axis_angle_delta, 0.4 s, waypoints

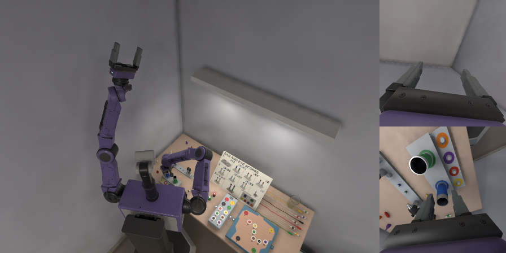R 423 42 93, 10 11 -99, -72 69 0, 43. L 341 89 1160, 36 -32 87, 69 -54 -48, 94. Base. Camera -432 -293 1577, 67 12 -73, 16 -99 -1

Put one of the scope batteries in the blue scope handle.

right position: 5.0 2.1 2.7; rotation: 0.73 -0.68 0.01 4.2; gripper: 3.5
left position: 0.0 0.0 0.0
base: 0.0 0.0 0.0
